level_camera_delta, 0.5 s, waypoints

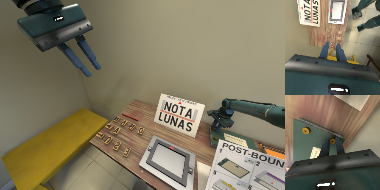R 495 539 424, 0 100 0, -13 0 99, 20. L -140 78 258, 32 93 17, -55 33 -77, 24. Base. Camera 591, 0 54 84, 100 0 0

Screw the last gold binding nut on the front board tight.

R499500500500488500505 B500500500
